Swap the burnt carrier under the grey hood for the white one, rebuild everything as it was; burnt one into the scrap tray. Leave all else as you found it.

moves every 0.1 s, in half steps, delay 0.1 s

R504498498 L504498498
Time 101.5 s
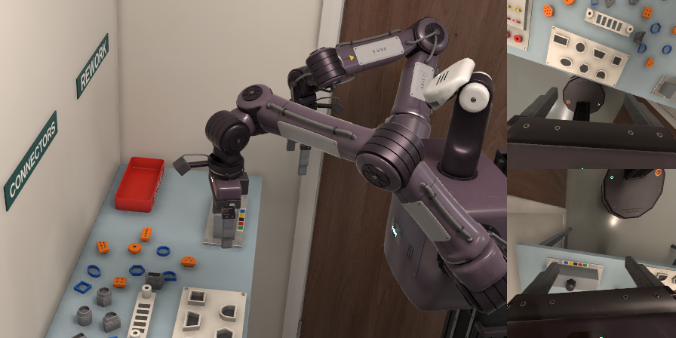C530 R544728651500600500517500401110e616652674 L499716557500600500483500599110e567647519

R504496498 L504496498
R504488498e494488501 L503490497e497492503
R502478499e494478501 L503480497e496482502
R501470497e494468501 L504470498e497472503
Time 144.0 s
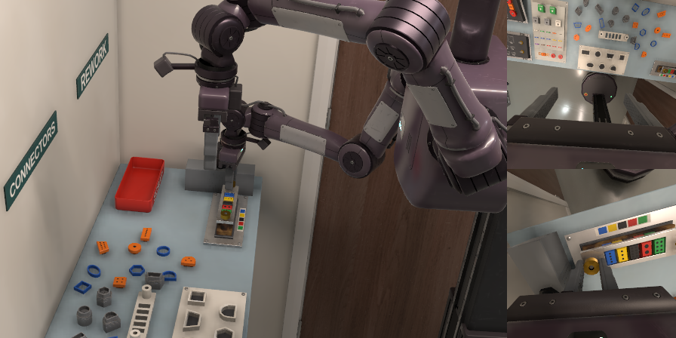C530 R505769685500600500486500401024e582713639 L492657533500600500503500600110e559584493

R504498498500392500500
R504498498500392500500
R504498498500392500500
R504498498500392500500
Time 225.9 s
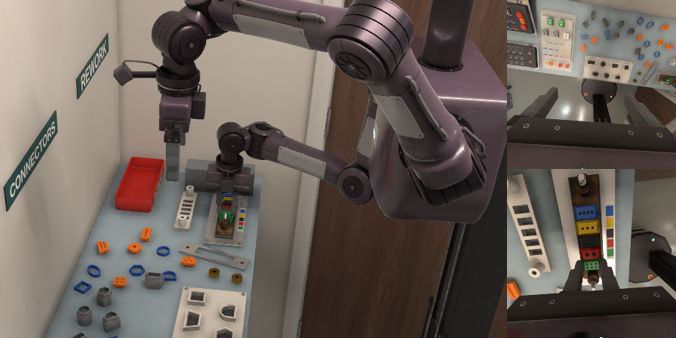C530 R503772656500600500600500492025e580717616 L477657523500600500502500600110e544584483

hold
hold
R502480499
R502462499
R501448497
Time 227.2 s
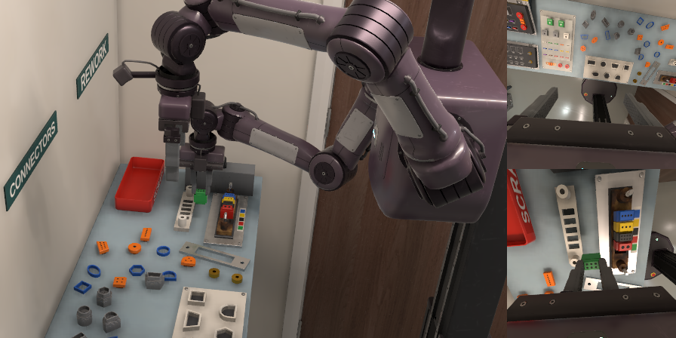C530 R483760661501600500600499493025e563713621 L477657523500600500502500600110e544584483

R462520508
R483512501
R497502499
hold
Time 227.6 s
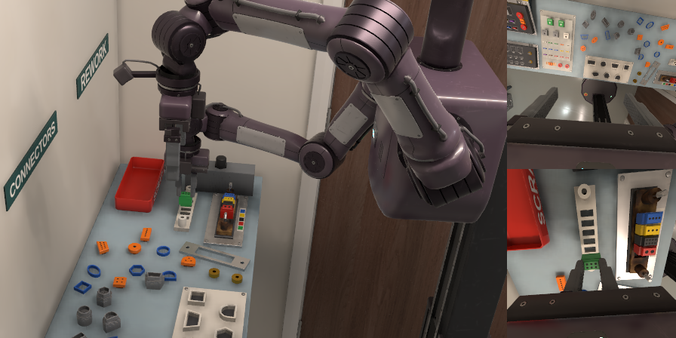C530 R475764662500600500600500493025e557709629 L477657523500600500502500600110e544584483

hold
R499522498
R497544497
R499540498500502500500
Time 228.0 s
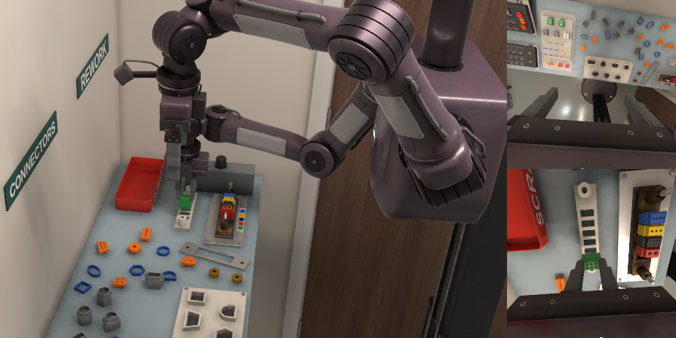C530 R475767662500600500600500493025e557709630 L478657523500600500502500600110e544584483

R503524501
R504514498
R503510497
R501508497
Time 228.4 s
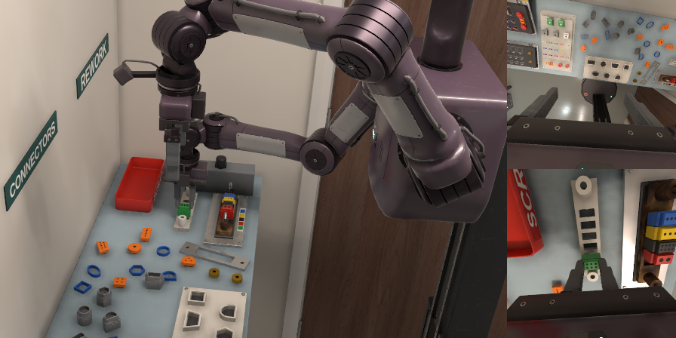C530 R475773662500600500600500492025e558709633 L478657523500600500502500600110e544584483

R502508499
hold
hold
hold
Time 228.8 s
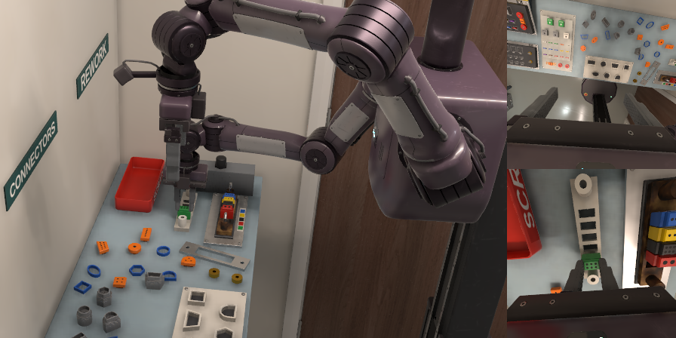C530 R475775663500600500600500492025e558709634 L477657523500600500502500600110e544584483

R503498497500500500510
hold
hold
hold
hold
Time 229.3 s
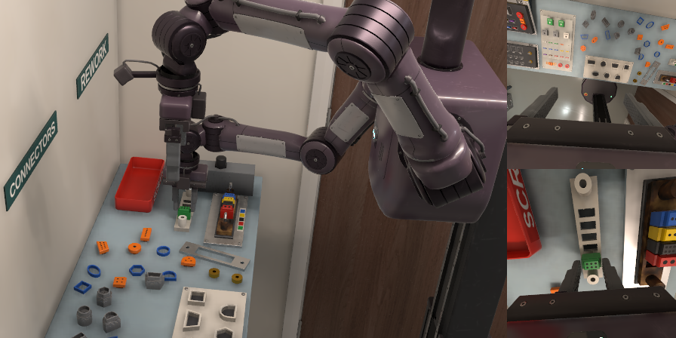C530 R475775663500600500600500492035e558709633 L478657523500600500502500600110e544584483

hold
R502486499
R506474498
R516468497
R533466497
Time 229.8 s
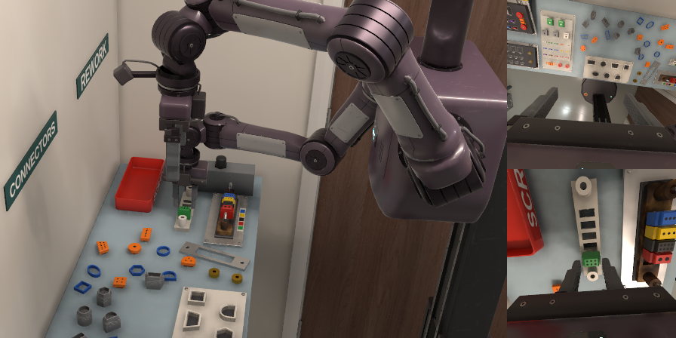C530 R475772662500600500600500492035e558709633 L477657523500600500502500600110e544584483

R559470494
R581478496
R590488496
R587496495
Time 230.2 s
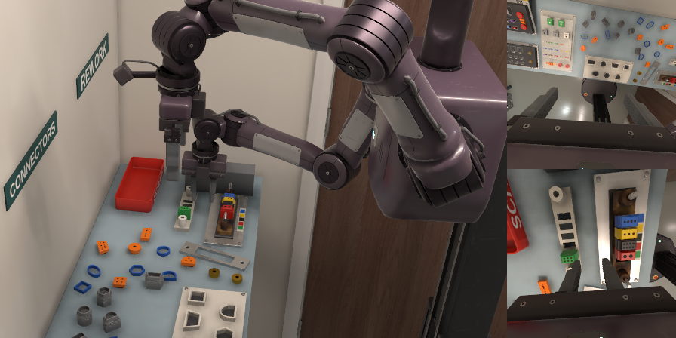C530 R489766662500600500600500492035e566714624 L478657523500600500502500600110e544584483

R572504495
R551508498
R528506499
hold
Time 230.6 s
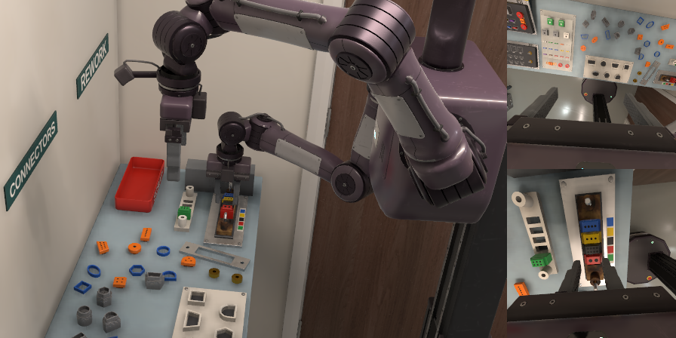C530 R503767661500600500600500492035e576717616 L478657523500600500502500600110e544584483

R502498499500502500500
hold
R502500499
R500510500
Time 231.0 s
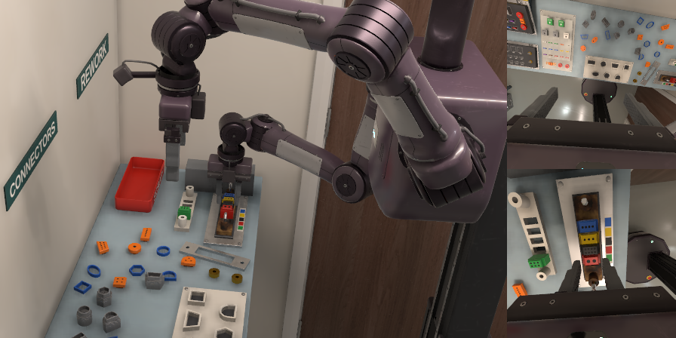C530 R503767661500600500600500492035e576717615 L477657523500600500502500600110e544584483

R500518500
R500518500
R502514499
hold
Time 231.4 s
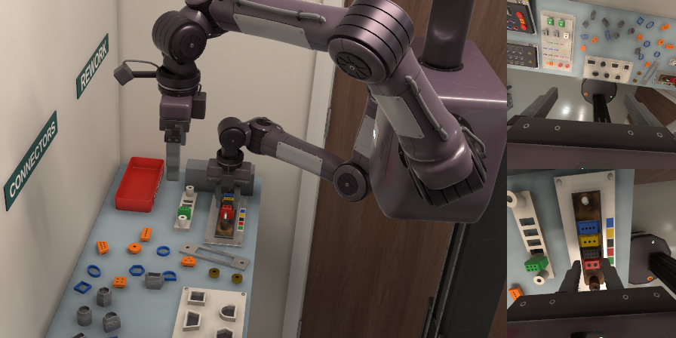C530 R503771662500600500600500491035e578717618 L478657523500600500502500600110e544584483

hold
R501498497500500500465
hold
hold
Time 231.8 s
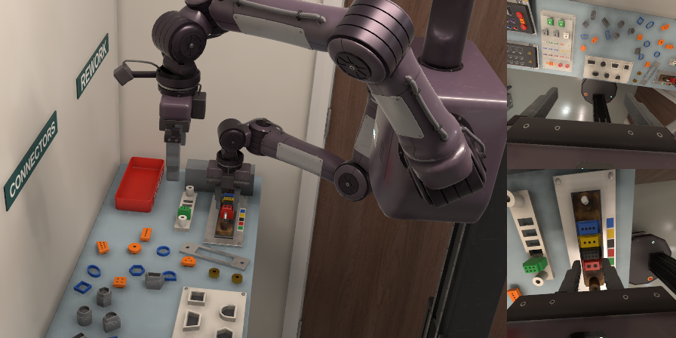C530 R503772661500600500600500491035e578717618 L478657523500600500502500600110e544584483

hold
hold
hold
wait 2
R504480498
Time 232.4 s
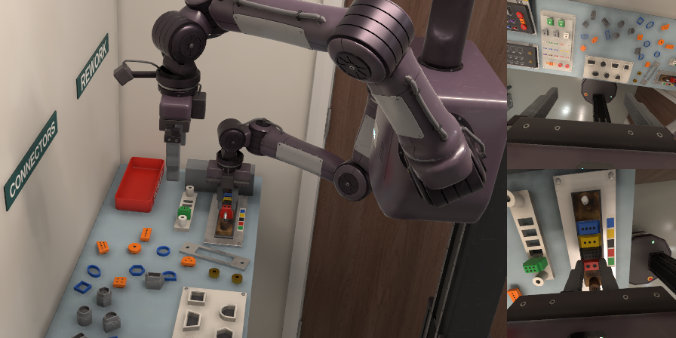C530 R503772661500600500600500491025e578717618 L478657523500600500502500600110e544584483

R502462499
R502450499
R499444498e481496482
R482456503e477496501
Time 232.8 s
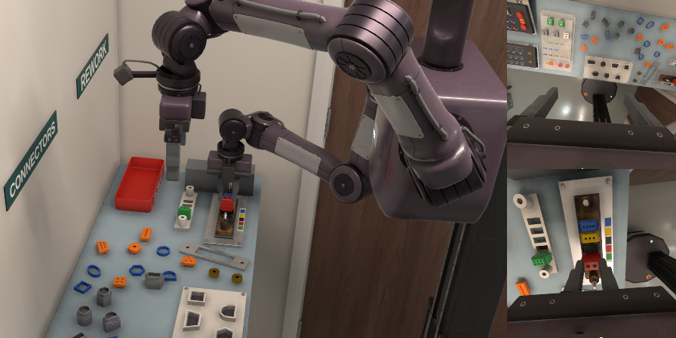C530 R503762661500600500600500491025e574716613 L477657523500600500502500600110e544584483

R462474508e464492522
R441488514
R425498519
R417508520
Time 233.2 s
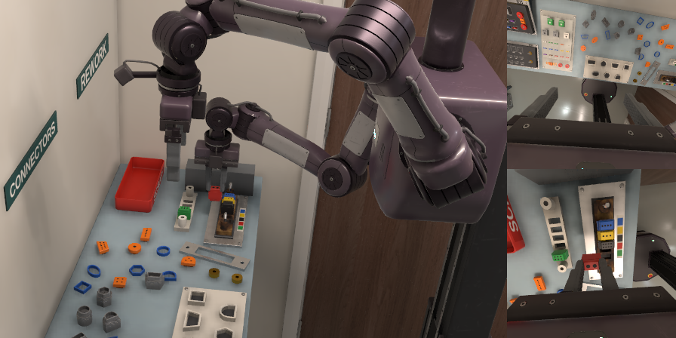C530 R492759664500600500600499492025e568715618 L478657522500600500502500600110e544584483

R421514519501498502500
R440518513
R462520508
R484512503
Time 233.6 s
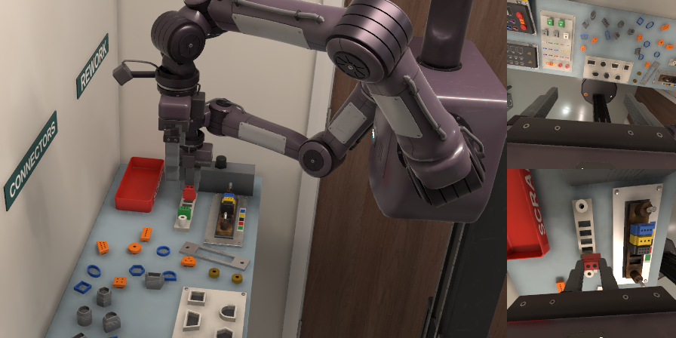C530 R477763668501600500600499492025e557709630 L477657523500600500502500600110e544584483

R497502499
hold
hold
R503522497
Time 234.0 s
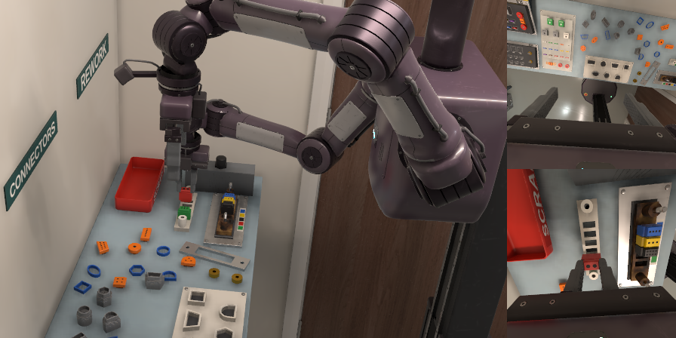C530 R475764668500600500600500492025e556708632 L478657523500600500502500600110e544584483

R503544497
R503538497
R501522497
R503514497
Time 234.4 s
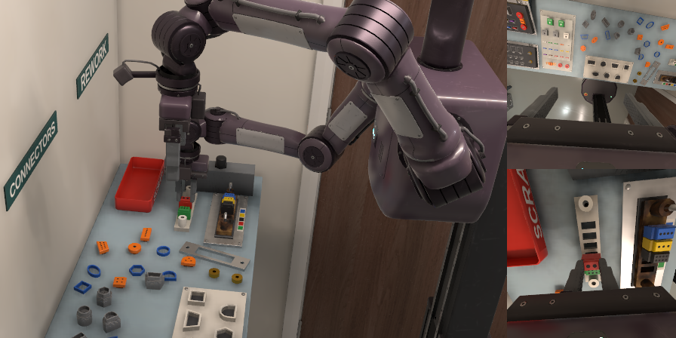C530 R475771668500600500600500492025e557708634 L477657523500600500502500600110e544584483

R503510497
R501508497
R501506497
R504504498
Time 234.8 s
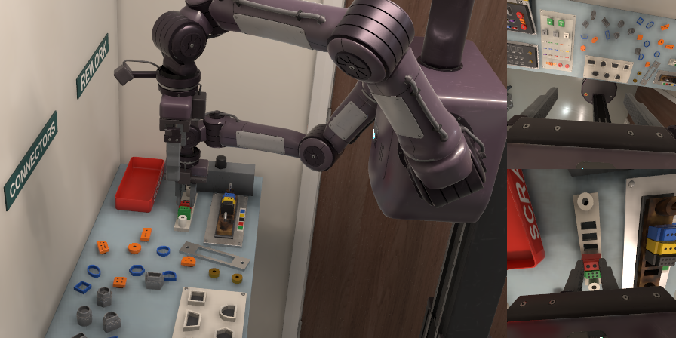C530 R475774668500600500600500492025e557708635 L478657523500600500502500600110e544584483

hold
hold
R501496497
R501496497500500500510
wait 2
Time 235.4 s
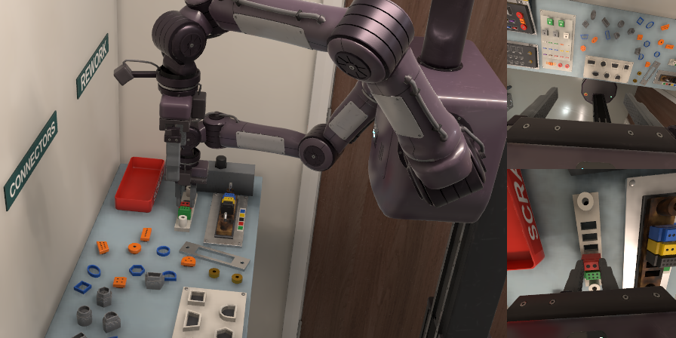C530 R475775668500600500600500492025e557708636 L478657523500600500502500600110e544584483

hold
hold
hold
R503486497
R506474498
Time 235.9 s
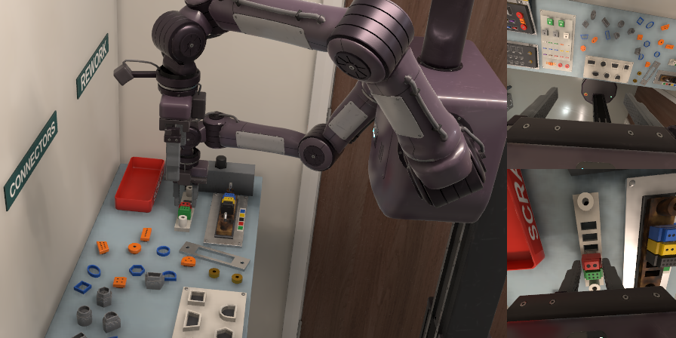C530 R475775668500600500600500492035e557708636 L478657523500600500502500600110e544584483

R516468497
R533466497
R559470494
R580478494
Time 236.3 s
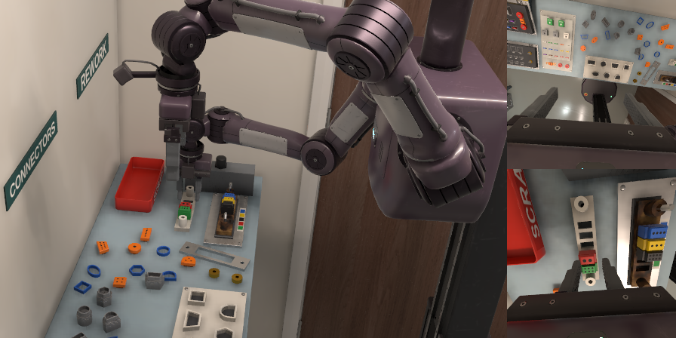C530 R478769667500600500600500492035e559710632 L477657523500600500502500600110e544584483

R589488494
R587496495
R573504497499502498500
R553508497
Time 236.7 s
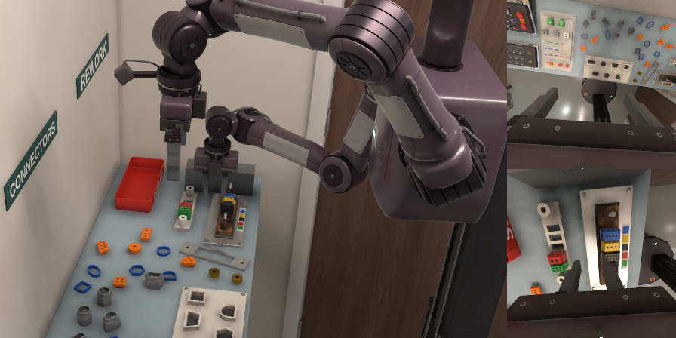C530 R498766666500600500600500492035e573716619 L478657523500600500502500600110e544584483

R528506499
hold
hold
hold
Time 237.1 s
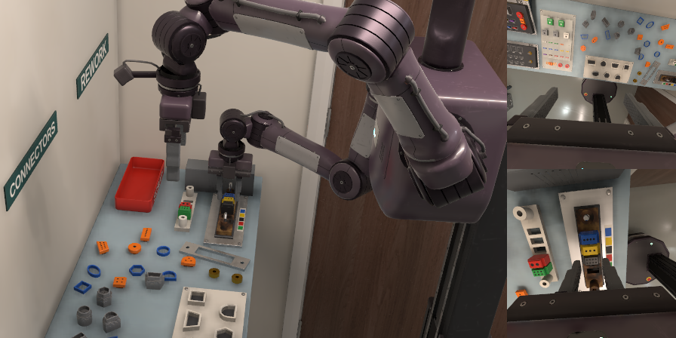C530 R503767666500600500600500491035e575716618 L478657523500600500502500600110e544584483

R501510497
R501520497
R502518499
R502512499
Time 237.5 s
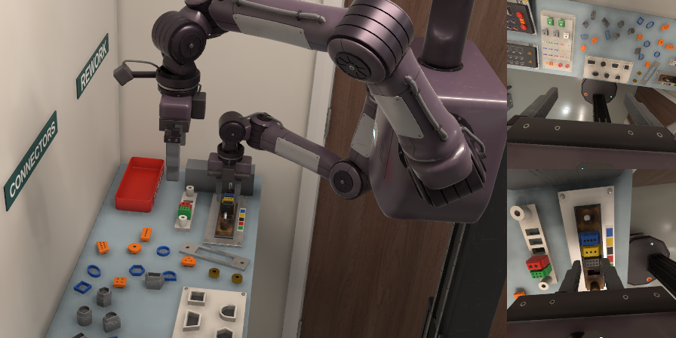C530 R503770666500600500600500491035e576717619 L478657523500600500502500600110e544584483

R502506499501500502500
hold
hold
R501498497500500500465
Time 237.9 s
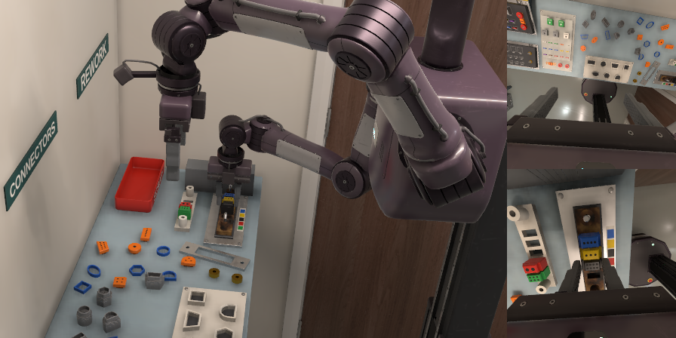C530 R503772666500600500600500491035e577717620 L478657523500600500502500600110e544584483

hold
hold
hold
hold
hold
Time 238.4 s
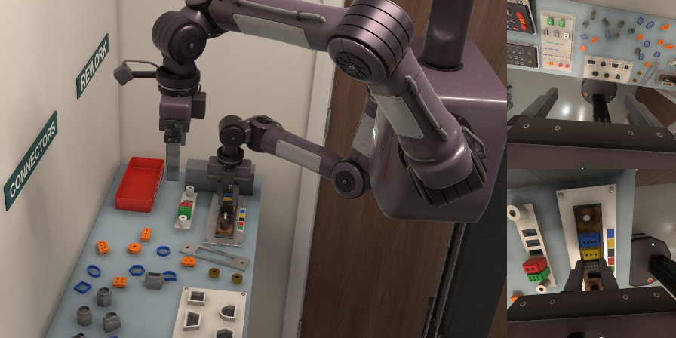C530 R503772666500600500600500491025e577717620 L478657523500600500502500600110e544584483

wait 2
R502480499
R502462499
R504448498
R501444497
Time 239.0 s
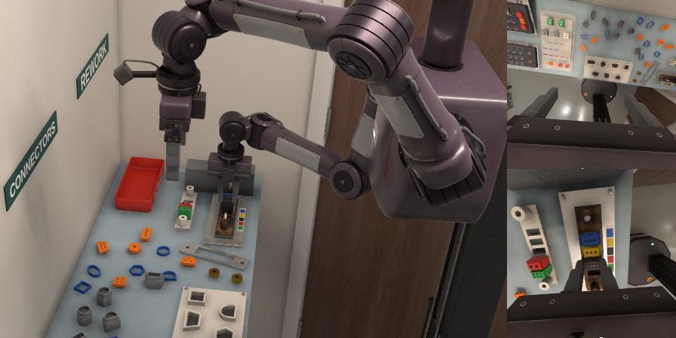C530 R503768667500600500600500491025e575716618 L478657523500600500502500600110e544584483

R481456502
R462474508
R441490514500498500500
R425500519
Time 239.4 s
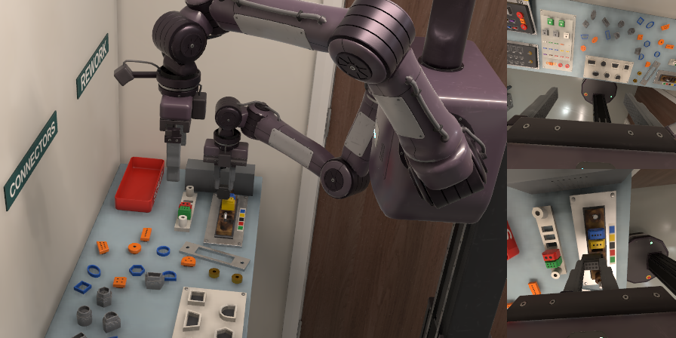C530 R497759667500600500600500492025e566714620 L478657522500600500502500600110e544584483

R419508519
R423512518
R440518513
R460520508
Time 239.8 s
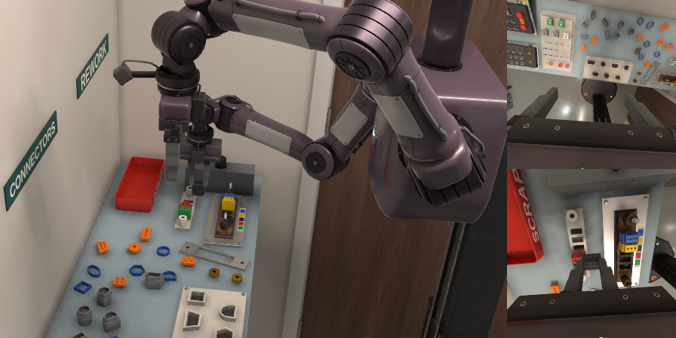C530 R481761672501600500600499492025e558710630 L477657523500600500502500600110e544584483

R481512502
R497502499
hold
hold
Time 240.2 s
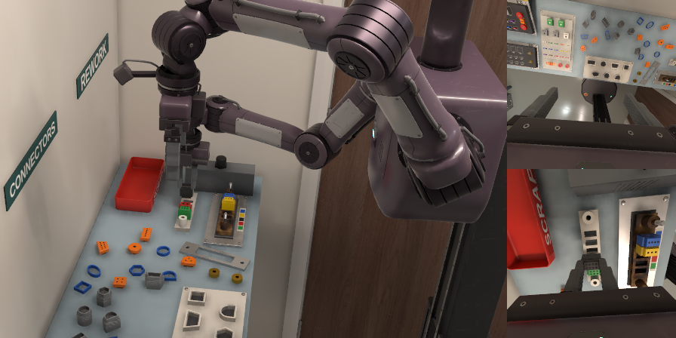C530 R475764673500600500600500492025e555707635 L478657523500600500502500600110e544584483

R503522497500498500500
R503544497
R504538498500498500500
R503522497
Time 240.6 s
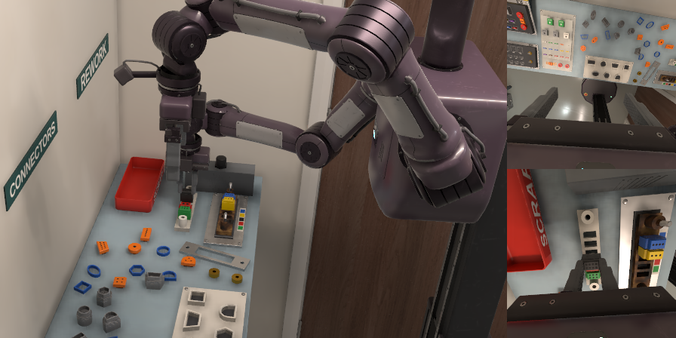C530 R476769673500600500600500493025e556706637 L478657523500600500502500600110e544584483

R503514497
R503510497
R503508497
R503508497
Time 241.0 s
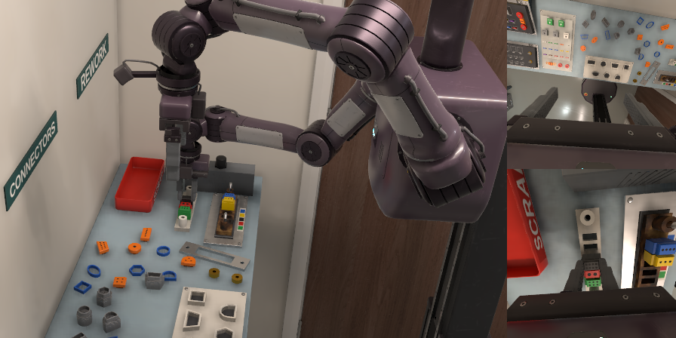C530 R476774673500600500600500494025e556706638 L478657523500600500502500600110e544584483

hold
hold
hold
hold
hold
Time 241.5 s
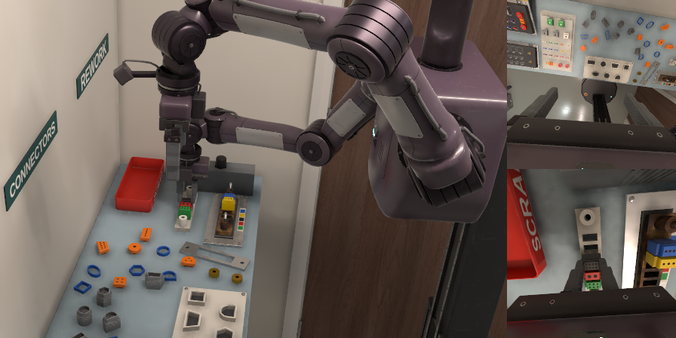C530 R476775673500600500600500494025e556706638 L478657523500600500502500600110e544584483

R503498497500500500510
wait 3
R502496499
hold
hold
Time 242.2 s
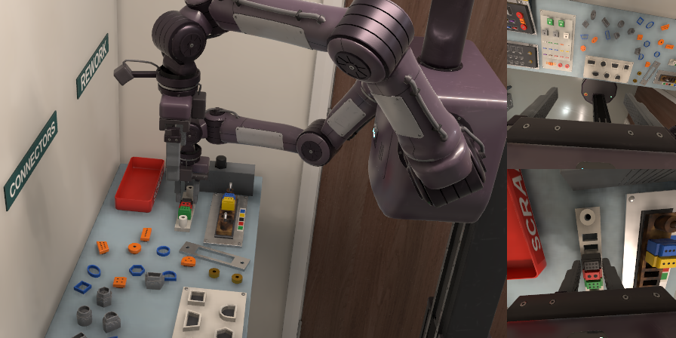C530 R476775673500600500600500494035e556706638 L478657523500600500502500600110e544584483

hold
R503486497
R505474496
R516466497
R533464497
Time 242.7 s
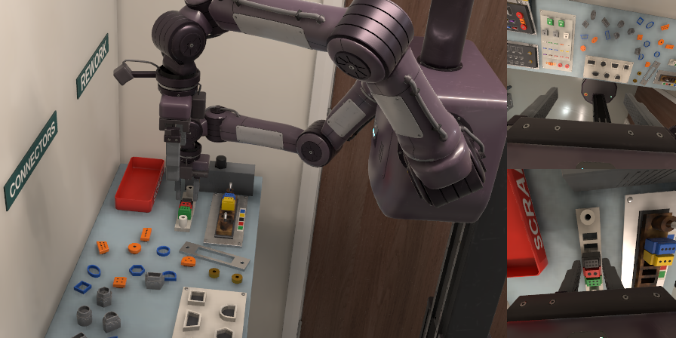C530 R476772673500600500600500494035e556707638 L477657523500600500502500600110e544584483

R559470494500502500500
R578478495
R589488494
R587496495
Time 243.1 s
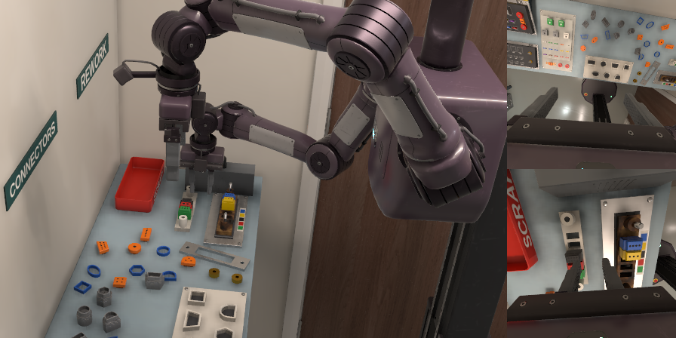C530 R487766672500600500600500493035e563712629 L477657523500600500502500600110e544584483

R572504495502502499500
R553508497
R528506499
hold
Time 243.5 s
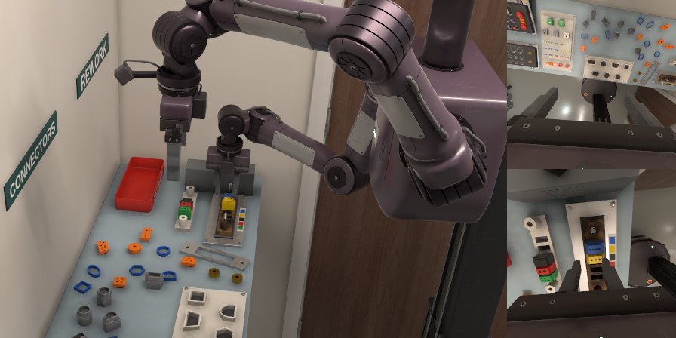C530 R503767671500600501600500492035e573716621 L478657523500600500502500600110e544584483

hold
hold
R501508497
R501520497498500501500
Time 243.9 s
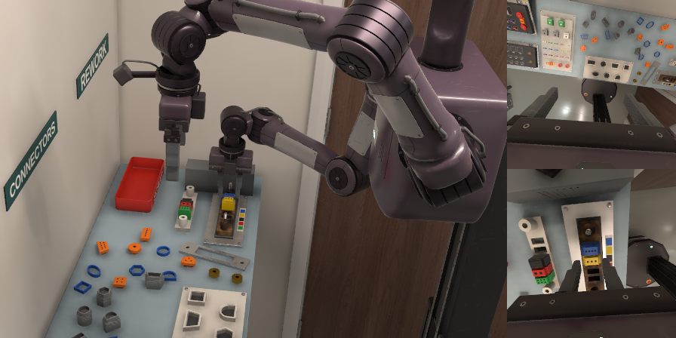C530 R504767671500600501600500492035e573716621 L477657523500600500502500600110e544584483

R502520499
R502512499
R502504499
hold
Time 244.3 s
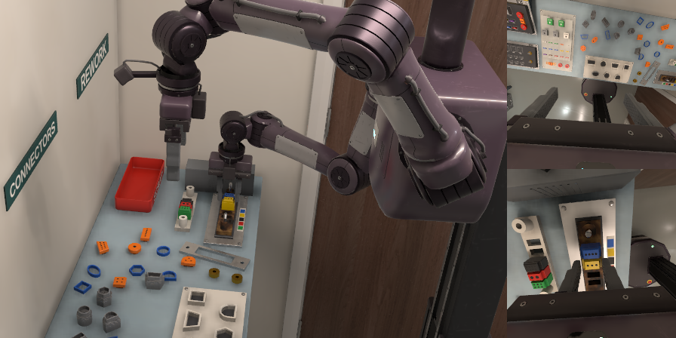C530 R504771671500600500600500492035e575716623 L478657523500600500502500600110e544584483

hold
R501498497500500500465
hold
hold
hold
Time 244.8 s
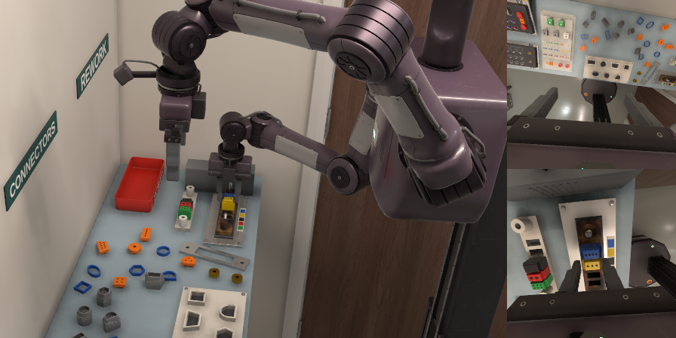C530 R503772671500600500600500492035e575716623 L478657523500600500502500600110e544584483

hold
hold
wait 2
R504480498
R504462498
